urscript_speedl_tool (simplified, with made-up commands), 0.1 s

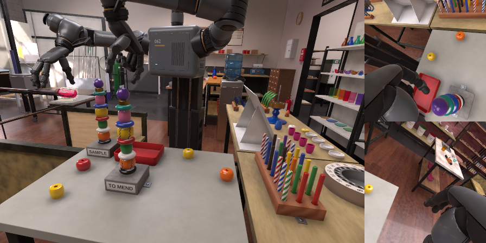R -473 93 729, 0 100 0, -43 0 -90, 96, tips 17 -13 122, 29 106 123, 6 107 125, -18 107 121. L -170 39 553, -31 92 -25, -61 -40 -69, 38, tips 17 -9 124, 27 -84 125, 6 -44 75, -13 -40 67. Camera 401, 1 31 95, 100 -3 0

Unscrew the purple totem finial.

right: speedl(in_tool([0.000, 0.000, 0.000, 0.00, 0.00, 0.00]), a=5)
right: rq_move(0)
right: set_thumb([0.000, 0.000, 0.000])
right: set_index([0.000, 0.000, 0.000])
right: set_middle([0.000, 0.000, 0.000])
right: set_ring([0.000, 0.000, 0.000])
left: speedl(in_tool([-0.007, -0.001, 0.015, 0.02, -0.13, 0.30]), a=5)
left: rq_move(153)
left: set_thumb([0.000, 0.000, 0.000])
left: set_index([0.000, 0.000, 0.000])
left: set_middle([0.000, 0.000, 0.000])
left: set_ring([0.000, 0.000, 0.000])
